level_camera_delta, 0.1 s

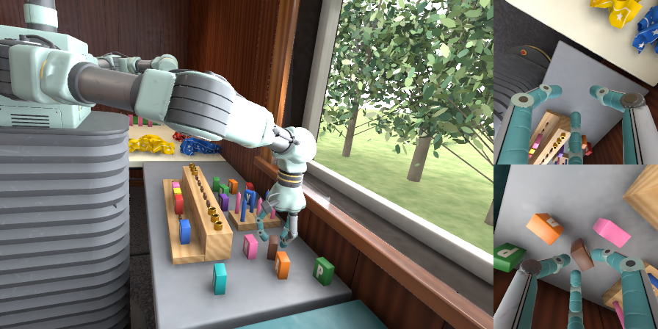R 125 374 626, 0 100 0, -39 0 92, 33, tips 0 -19 146, 31 18 146, -17 10 146. L -332 224 1245, 0 100 0, 20 0 98, 49, tips 0 33 146, 28 -17 147, -28 -17 147. Base. Camera 427, 3 29 96, 99 -11 0

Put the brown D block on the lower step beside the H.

R500511500500500500500t500500500i500500500m500500500 L500500500500500500501t500500500i500500500m500500500 B500500500
